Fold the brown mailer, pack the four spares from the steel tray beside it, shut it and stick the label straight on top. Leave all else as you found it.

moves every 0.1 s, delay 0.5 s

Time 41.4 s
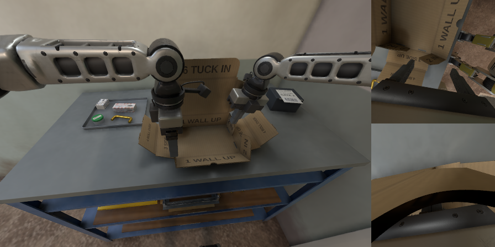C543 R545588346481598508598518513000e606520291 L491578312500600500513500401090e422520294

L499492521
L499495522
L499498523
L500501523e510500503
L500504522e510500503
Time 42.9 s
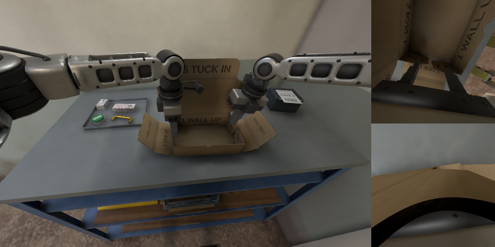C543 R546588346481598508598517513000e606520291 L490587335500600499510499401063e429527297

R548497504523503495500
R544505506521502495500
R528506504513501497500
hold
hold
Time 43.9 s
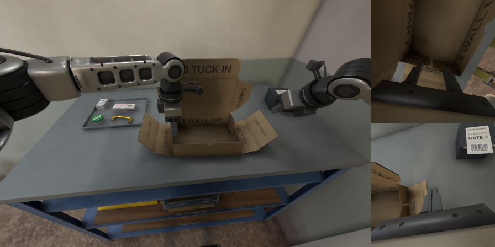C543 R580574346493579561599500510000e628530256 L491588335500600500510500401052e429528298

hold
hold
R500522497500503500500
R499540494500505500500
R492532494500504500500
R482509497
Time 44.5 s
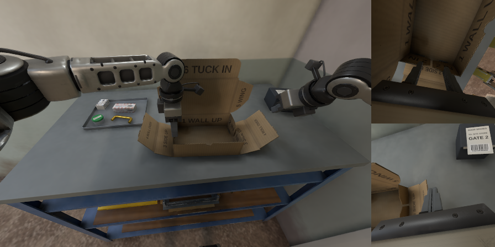C543 R579574347494579561599500510000e628530257 L491588335500600500510500401052e429528298

R469488499e492488521
R459478499e487480529
R454480499
R454489499
R458495499
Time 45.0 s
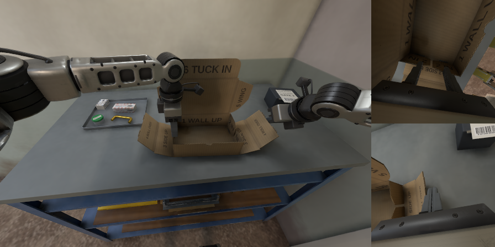C543 R577585345497579561600500505000e627531258 L491588335500600500510500401052e429528297

R466499499500500501540
R488505500500500508540
R505511501499500515540
R501516501499500518535
R485520500499500517517
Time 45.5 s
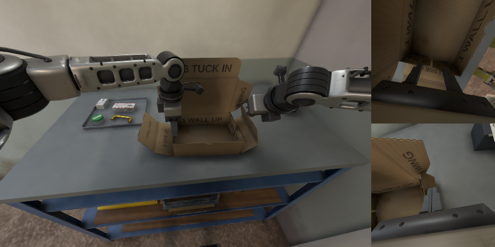C543 R555576344497579561600500505000e620522273 L491587335500600500510500401051e429527298

R480520500499499512500
R484518500499499505481
R489517500499500495500e488497519
R493517500500500486500
R495517500501500482500
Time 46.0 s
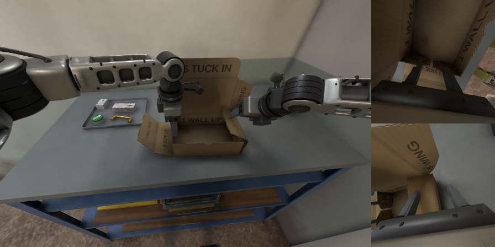C543 R549581343481577561598521505067e620525274 L490587335500600501510501401051e429527298

R499518500500500481500
R501517500500500481500
R503515501500499481500
R505511501500499485500e480496517
R505508501499500489496
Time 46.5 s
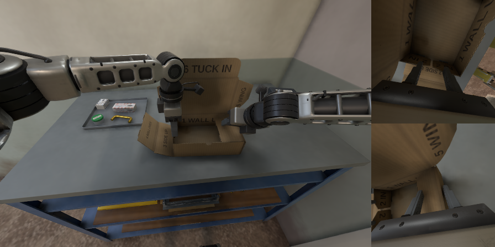C543 R542589343484577561599516505049e616526281 L491588335500600501510501401051e429527298

R506506501499500494500
R507505501499500498490
R509505501500500500490
R508505501500500501484
R505504501499500507500
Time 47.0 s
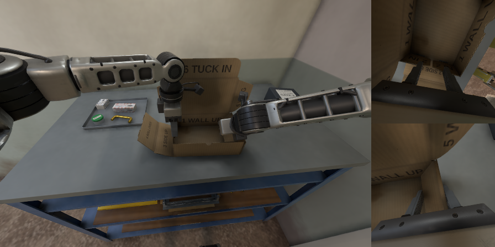C543 R543596343508578563599485505049e604525293 L491588335500600501510501401052e429528298

R500505500499500512490
R500503500500501512479
R499503500499500508500
R500503501499500503500
hold
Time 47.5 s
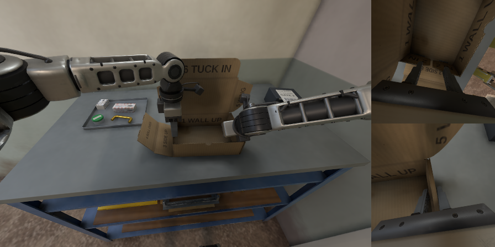C543 R547597343509578562599484505021e605525292 L491588335500600501510501401052e429527298

R500508501
R500513501
R501519501
R501523500499500500509
R501524500 L501509498
hold
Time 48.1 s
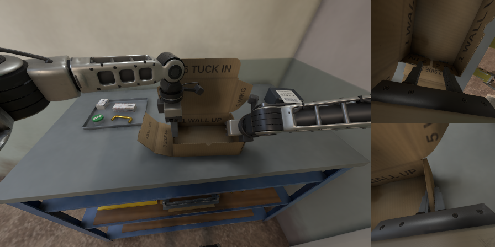C543 R547598343497579562600500505009e611528286 L491588335500600501510501401052e429527298

hold
R501517502502500500520
R502517502502500498500
R504516503502500494500e491504509
R506516503503500489500e488501513
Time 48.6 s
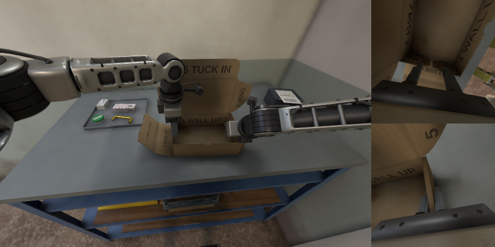C543 R547600343497580561600500505010e611529288 L491588335500600501510501401051e430528298

R507516503504500487500
R505516503504501491500
R503516503504501495500
hold
R502516503
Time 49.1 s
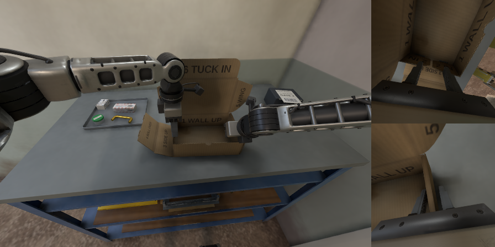C543 R547600343499581559600497506030e610528289 L491588335500600501510501401051e430528298

hold
hold
R499506503504501504500 L497492499500496499460
R497497503503501510500 L492476499503490497460
R498495503504502510500 L485469502508481493460
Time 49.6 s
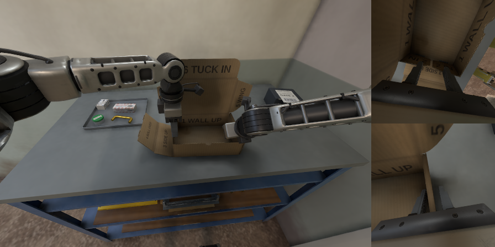C543 R548600343508580559599486506030e607527291 L491588336500600501510501401051e430528298

R498495503504501507500 L478475503511474491484e460486484
L475481503512470489500e459487481
R499499501502500501470 L474484503512469489500
L471488503511469490500
L467492503511469490500
L463498502511469490500
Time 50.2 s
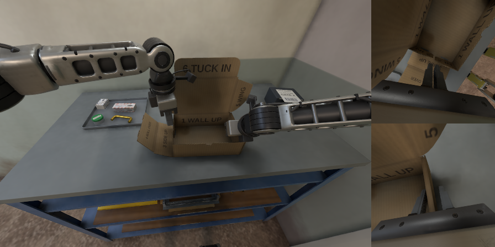C543 R547599343498580560600498505030e610527287 L486578335506599509530507405000e422524295

R499500500 L460503502511469490500
R489500500 L459505502511469490500
R477501499 L459505502511469490500
R471501499e476497523 L458505503511469490500e477510475
R472501499 L461505503510471490500e483508479
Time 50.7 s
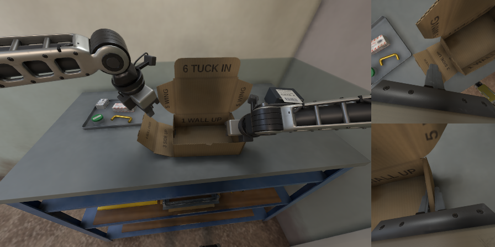C543 R547598343497579561600500505009e611528286 L470571336511592536579514440000e402520284

R483501499500500500500 L476503501506482494500
R494501499 L492502500502494498500
hold
L501500500500500500500
L500500500
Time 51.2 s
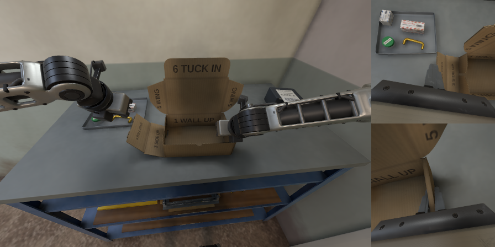C543 R537598343497579562600500505009e605528292 L448573338500581559600504494000e387525270

L500504500
L499524499
L499541499500499500500
L508530499
L521506501
L534485502e522490526
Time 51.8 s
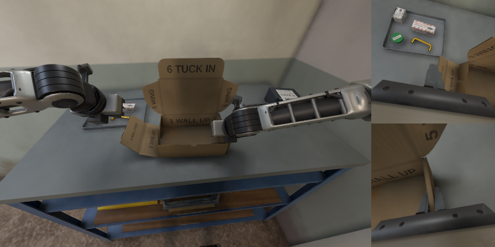C543 R534598342497579562600500505009e601527295 L444574338497579561600500505000e384527266

L542477502e528483530
L546480502
L546488502
L542494503
L534499502500501499540
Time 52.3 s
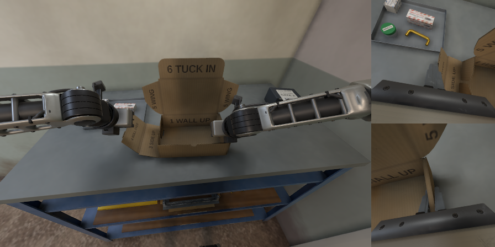C543 R534598342497579562600500505009e601527295 L449584338496579561600500506000e386532270

L512505501500500492540
L494511500501500485540
L499516500501500482531
L515520501501500483513e490520493
L521520502500500488500e503516502
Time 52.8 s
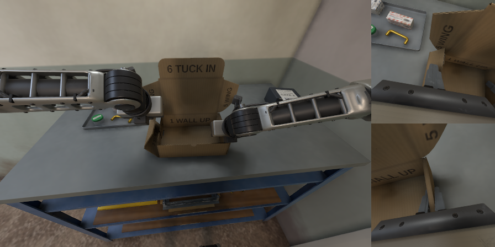C543 R534598342497579562600500505009e601527295 L472576339496579561600500506000e403526286

L516519501500500495488
L510517501500500505500
L506516501499501514500
L503516500498501518500
L501516500498500519503
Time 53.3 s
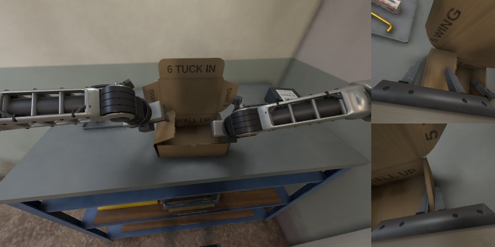C543 R534599342497579562600500505009e601528295 L477583339517576563596474506059e399535283

L499515500499500519500
L496513500499500519500e526495512
L494509500499500515500e519494508
L494506500499500511494
L493504500500500506500
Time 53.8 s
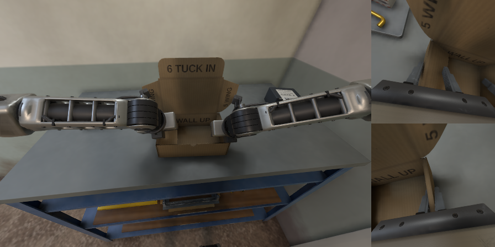C543 R534598342497579562600500505009e601527295 L482591339504579562599491506049e408537289

L493504500500500502490
L492503500500500500488
L492503500500499499485
L493505500500499493500
L495508500499499489490
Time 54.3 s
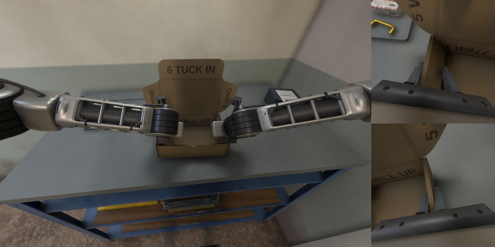C543 R534599342497579562600500505009e601528295 L480597339483578561598518505046e420536295

L497508500499499490490
L497508501499499494490
L497507501499499498492
R501501501499500500519 L497508501499499500493
L498513500499499501493
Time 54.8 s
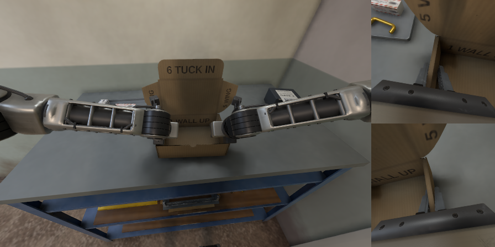C543 R534599342496579562600500505009e601528296 L477597339490578562599509505022e415537293

R500497501 L498518500499499502494
R500480502500500498500 L499522500498499501495
R501462502499500498504 L499526500498500500497e503509501
R504457501496499502500 L499527500
R510462499491498506500 L499524500498499500507
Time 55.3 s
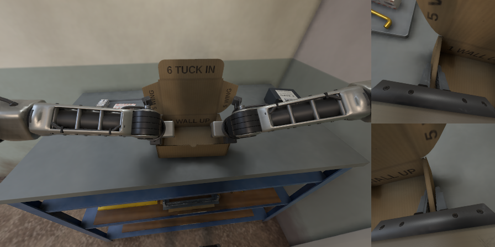C543 R534599343497579562600500505027e601528296 L477597339498578562600499505011e410539290

R521472495484497510500 L499519501
R531481492477495513500 L499517502500499501520
R535486491473494516500 L498516502501500503500
R534487490472494517500 L496515502502500506500
R534487489472494516500 L494515503502499510500
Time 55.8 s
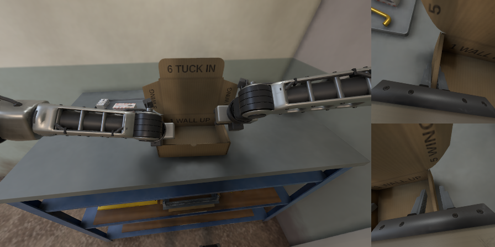C543 R536583342495581558600501506032e604521292 L477599339497579562600500505010e410539291

R532487490474494515500e504502494 L493515503502499513500
R519492494483496510500 L495515503
L497515503503499504500
R499501501
hold
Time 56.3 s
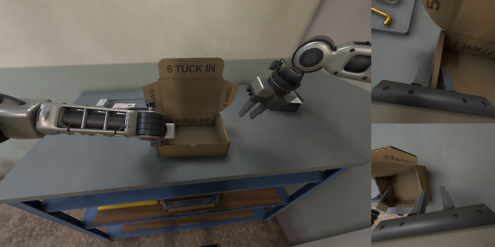C543 R553573337469593518595530508032e619522276 L476600339493580559600506505030e412539292

hold
hold
hold
R499502502
hold
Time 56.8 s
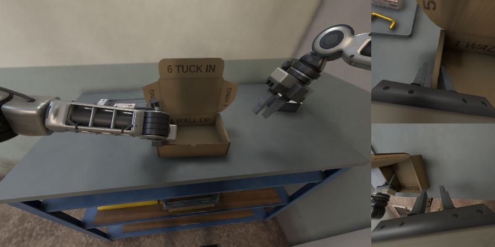C543 R560569335458591498590542505032e620523274 L475600339485580558599515504030e415538293

R500502502
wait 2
L502492503504499495500
L504469503504499488524e485488493
Re500499500 L502449503505499489500e483476492
L495446498502500494500
L472465492496499500500
L448485486491498503500
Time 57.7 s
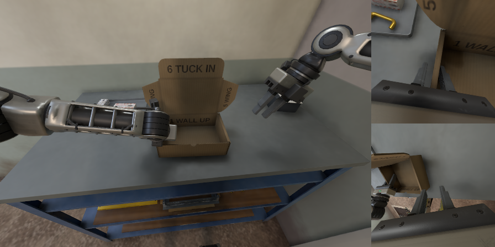C543 R560570335458591498591542505032e620523274 L475600339485580558599515504030e415538293

L435495486489498504500e457492465
L434498492489498504500e462494464
L438504507490498502500e469501468
L441508522492497499500e479504476
L444511532493497497500
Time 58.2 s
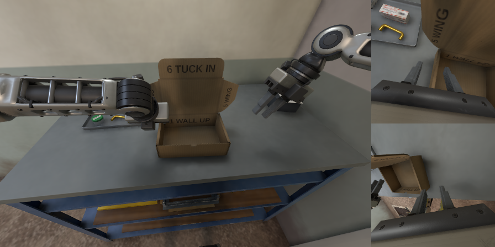C543 R560570335458591498591542505032e619523274 L471580337495581558600502506054e405528287

L447512536493498497500
L449512538493498497500
L449511538494498497500
L451511537495498497500
L454510534495498497500
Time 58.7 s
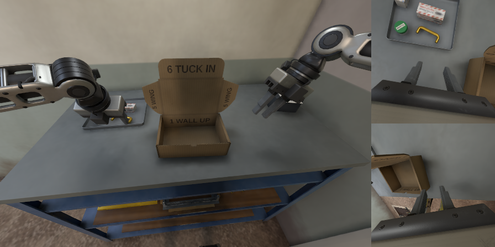C543 R560570335458591498591542505032e620523274 L438580338490590542599507509054e387527270

L470507523
L489503509499500500500
hold
hold
L501501501
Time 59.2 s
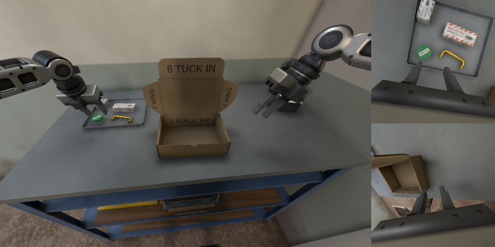C543 R560570335458591498591542505032e620523274 L410586357495595530599501512054e388531272

hold
L501507500500500500506
L504522500e501506501
L505533499e502509503
L504529499e502510502
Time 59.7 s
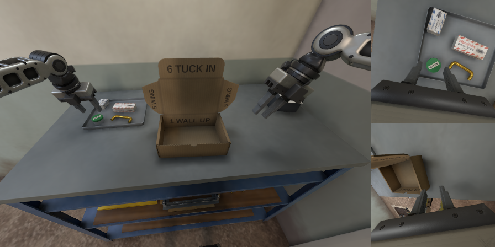C543 R560570335458591498591542505032e620523274 L402588363496596527599500513054e392533277

L502517500500500500496
L500507500
L500502500500500500496
hold
L500499500500500500496
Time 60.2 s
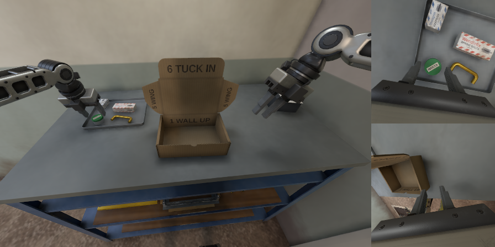C543 R560570335458591498591542505032e620523274 L403596363496596527599500513060e393535277

hold
L500500500500500500496
hold
L500500500500500500496
hold
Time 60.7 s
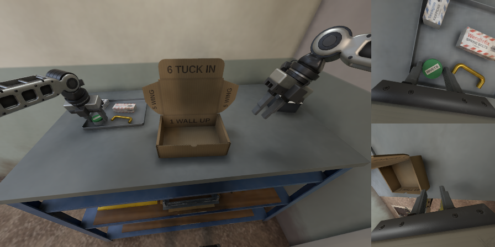C543 R560570335458591498591542505032e620523274 L404601363496596527599500513052e393537277

L500492500500500500496
L500473500
L506459496
L520461485
L533472475500501500500
L542483468e490490488
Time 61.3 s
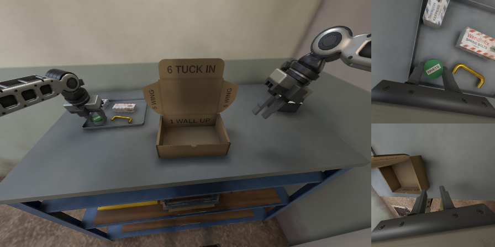C543 R560570335458591498591542505032e620523274 L404601363496596527599500513045e393537277

L547491465499502500500e494491492
L549494463e496492494
L549494463499502499500
L550493464
L553494470
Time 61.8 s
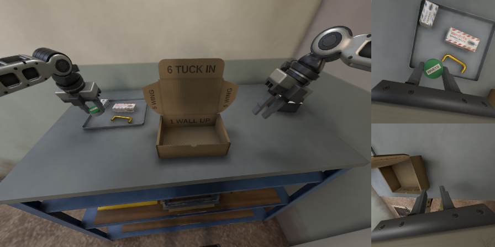C543 R560570335458591498591542505032e620523274 L411584357496596528599500513045e389531274

L557496480500502500500
L559498493e530493529
L560500506499502500500e540494534
L560500514e547495534
L560501517500501499500e549499530
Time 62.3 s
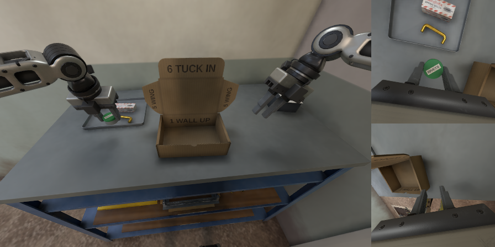C543 R560570335458591498591542505032e620523274 L437579338497596528600500510045e388526272

L556505517501501499500e549502525
L549515518e546508520
L537519517
L519513510500501500500
hold
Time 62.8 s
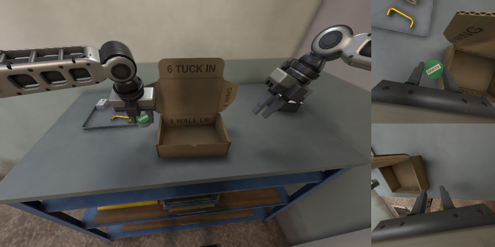C543 R560570335458591498591542505032e620523274 L468578336497596527600501507045e406523287

hold
L499500500
hold
L500501500
L500517500
